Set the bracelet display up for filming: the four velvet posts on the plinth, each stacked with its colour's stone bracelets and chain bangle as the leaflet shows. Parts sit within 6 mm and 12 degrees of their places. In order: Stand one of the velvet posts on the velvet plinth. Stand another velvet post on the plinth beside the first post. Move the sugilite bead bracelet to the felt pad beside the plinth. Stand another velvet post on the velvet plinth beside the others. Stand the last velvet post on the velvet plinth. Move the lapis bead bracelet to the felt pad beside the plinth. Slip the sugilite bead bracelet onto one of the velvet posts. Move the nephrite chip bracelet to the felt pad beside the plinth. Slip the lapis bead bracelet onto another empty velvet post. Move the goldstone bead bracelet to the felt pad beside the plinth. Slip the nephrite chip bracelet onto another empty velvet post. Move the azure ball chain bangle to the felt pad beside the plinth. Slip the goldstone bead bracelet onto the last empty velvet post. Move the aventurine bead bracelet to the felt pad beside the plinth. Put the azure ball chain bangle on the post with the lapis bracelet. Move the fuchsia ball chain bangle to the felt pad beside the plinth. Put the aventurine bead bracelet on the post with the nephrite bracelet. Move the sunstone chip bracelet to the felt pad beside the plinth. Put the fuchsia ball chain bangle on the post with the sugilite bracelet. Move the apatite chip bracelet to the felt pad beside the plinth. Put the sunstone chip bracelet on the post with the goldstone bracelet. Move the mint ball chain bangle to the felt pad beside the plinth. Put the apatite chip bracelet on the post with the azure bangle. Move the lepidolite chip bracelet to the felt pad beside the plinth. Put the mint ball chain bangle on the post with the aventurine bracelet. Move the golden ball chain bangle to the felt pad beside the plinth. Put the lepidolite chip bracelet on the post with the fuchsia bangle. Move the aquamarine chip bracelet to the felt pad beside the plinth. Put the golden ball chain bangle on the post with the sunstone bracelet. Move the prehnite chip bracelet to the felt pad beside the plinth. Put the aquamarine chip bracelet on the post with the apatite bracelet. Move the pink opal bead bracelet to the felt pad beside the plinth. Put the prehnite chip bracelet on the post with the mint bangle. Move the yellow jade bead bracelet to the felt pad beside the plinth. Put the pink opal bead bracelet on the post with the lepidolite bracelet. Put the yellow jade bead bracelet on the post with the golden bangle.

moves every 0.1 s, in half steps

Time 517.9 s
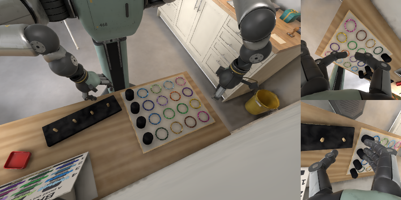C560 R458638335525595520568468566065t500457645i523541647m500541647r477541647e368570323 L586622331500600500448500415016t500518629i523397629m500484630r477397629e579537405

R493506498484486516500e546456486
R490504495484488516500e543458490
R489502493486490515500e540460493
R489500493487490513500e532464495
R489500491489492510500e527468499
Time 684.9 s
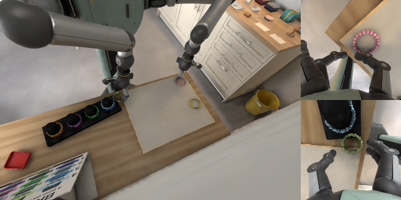C560 R476663352483598491446498584077t500452645i523547647m500547647r477603629e438552323 L568670399504599512463512408016t500518628i523398629m500484630r477398630e603571445

R498500501 L500496500
L496496499499500498500
L496498501
hold
hold
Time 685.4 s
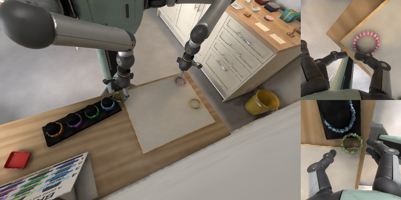C560 R476663352483598491446498584077t500452645i523547647m500547647r477603629e438552323 L568669399505599512463513408016t500518628i523398629m500484630r477398630e603571445

hold
R496500499 L496498499
R494500500 L493498498
hold
hold
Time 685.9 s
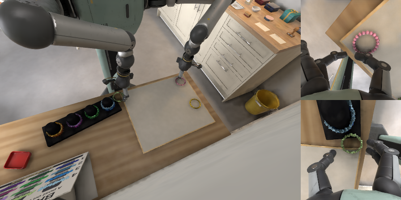C560 R476663352483598491446498584077t500452645i523547647m500547647r477603629e438552323 L567669398505599512463513408016t500518628i523398629m500484630r477398630e603571444

R498498501
hold
R496504501 L502502499
R492518503 L511514494
R491530503 L516526492e498502488
R492538503 L515534493
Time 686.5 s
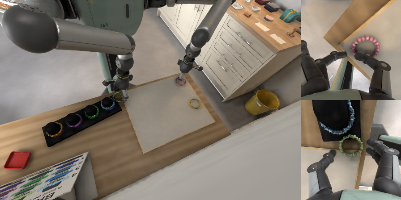C560 R475667352483598491446498584077t500452645i523547647m500547647r477603629e438555322 L570673397505599512463513408016t500518628i523398629m500484630r477398630e603572443

R494534502t500503500i500497500m500497500e512520498 L508530493t500497500m500503500
R494518502t500506500i500494500m500493500 L501516497t500495500m500505500
Rt500509500i500491500m500490500 L499504503
R497500503t500510500i500489500m500490500 Lt500497501m500505500
Rt500499500i500495500m500501500 Lt500497501m500505500
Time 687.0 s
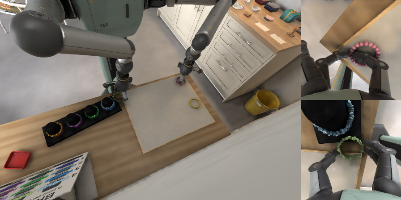C560 R474671352483598491446498584067t500457645i523538647m500541647r477603629e440558322 L571677396505599512463513408006t500513628i523398629m500489631r477398630e603573442

Rt500500499i500500499m500499500 L498500501t500500501m500505500
Rt500506499i500497499m500495499r500499501 Lt500499499i500501501m500505497r500501501
Rt500512499i500493499m500491499r500496504 Li500503503r500503503
Rt500515499i500490499m500489499r500492506 Lt500497499m500506497r500504503
Rm500489499r500493506 Li500505504r500503502
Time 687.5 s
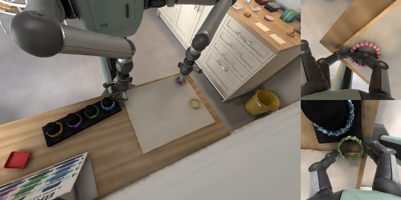C560 R475672352483598491446498584066t500457645i523538646m500541646r477598633e440558322 L571677396505599512463513408004t500513628i523400631m500491630r477400632e603573442

Rt500515498i500489499m500487499r500494505 Li500505504m500505498r500502501
Rr500493505 L494490500r500503502
L484474497500498500500
R498492501 L461466486501492502500
R499480503r500496503 L425474473501484504500t500496498i500501501m500506497r500502502
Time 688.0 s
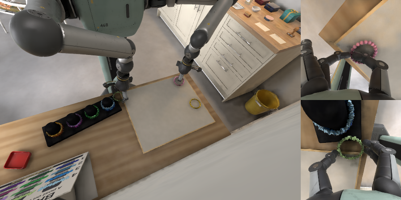C560 R475670352483598491446498584065t500458645i523538646m500541646r477589640e440557322 L565672394503599512467513406003t500512629i523405635m500492630r477404635e602571440

R499468503r500495503 L401484464502478506500t500495497i500502502m500507496r500503502
R497456499501502497500r500497502 L392488461503474508500
R495444498r500500499 L392488461501474508500t500494497i500501501m500508496r500503502e474490410
R489436493503500497500r500500499 L392490463501474508500t500494496i500499499m500509495r500502502e470492413
R481436487504500494500r500499501 L393492465501474508500t500493496m500510495r500503502e465500415
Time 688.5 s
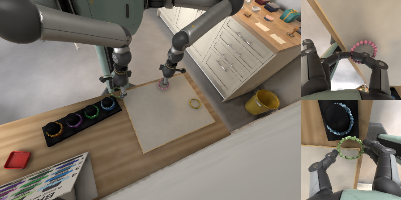C560 R474656351486599493446499584065t500458645i523538646m500541646r477585642e433549322 L537670384494599513489513401003t500512629i523406637m500492631r477408637e596568415

R471446478504500492500r500495503 L392496463499474509500i500499499m500511494r500503502e462506420
R462462469504500494500i500490499r500496502 L394498462499474509500t500492495i500499499m500512493r500503502
R455478462504500494500r500501499 L394500462498474507500
R450492458504500494500r500500499 L394500462498474507500t500491494i500499499m500514492r500503502
R446500453504500494500r500498501 L392498463498474507500
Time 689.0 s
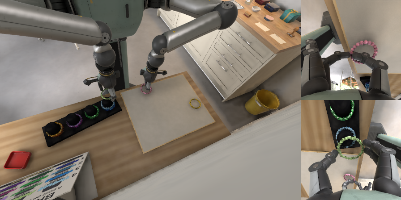C560 R463649341492600497446499584065t500458645i523538647m500541646r477582643e410544321 L508670373485598510513512402003t500512629i523410639m500492631r477412640e583571393

R444502454504500494500 L395498464496474508500t500490493m500515490r500503502e445514436
R442504454504502494500r500496502e407514506 L395498464496474508500e441512438
R445504455502502495500 L395498464496474508500t500489493i500498498m500516489r500503501e436514442
R452502457502500495500 L395498464496474508500
R458502464503500497500 L404500467496476508500t500488492i500498499m500518488r500503501
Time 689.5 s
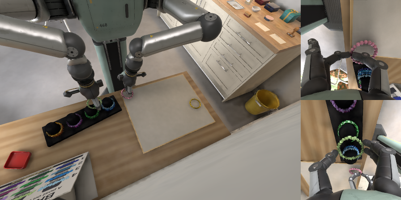C560 R448651328498600501446498584065t500458645i523538647m500541646r477578645e385548322 L479670363478597503536511407003t500512629i523413641m500492631r477417642e565575376

R464502470501500497500 L419498473496480508500t500487491m500518487r500503502
R473500477501500497500 L441498482498486505500
R486498490 L470498493499492503500i500499499m500520486r500504502
R497498499 L494498500498498501500
L503498501
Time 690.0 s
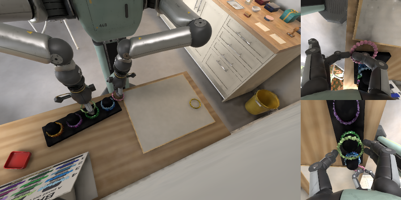C560 R443651324499600502446498584065t500458645i523538647m500541646r477578645e376551324 L468670359475597499544511411003t500512629i523414642m500492631r477421645e556578370

hold
hold
hold
hold
hold
